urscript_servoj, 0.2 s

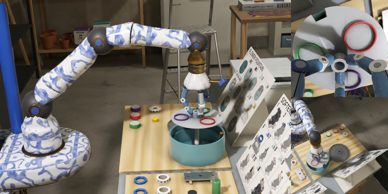R joints 2 41 -12 57 8 82 130, 627 -79 178, 0 0 -100, -78 -62 0, 23, tips 0 -19 146, 17 10 146, -16 10 147. Torso joints 509. Base. Camera 375 -1635 879, 4 93 -38, 100 -7 -5
servoj([0.0382, 0.7204, -0.2015, 0.9993, 0.1362, 1.4366, 2.2603])
rq_move(214)
set_thumb([0.000, -0.019, 0.146])
set_index([0.017, 0.010, 0.146])
set_middle([-0.016, 0.010, 0.147])
set_torso([0.509])
set_base([0.000, 0.000, 0.0000])

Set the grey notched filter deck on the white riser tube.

servoj([0.0405, 0.7185, -0.2010, 1.0073, 0.1418, 1.4317, 2.2651])
rq_move(240)
set_thumb([0.001, -0.006, 0.141])
set_index([0.001, 0.004, 0.138])
set_middle([0.002, -0.002, 0.136])
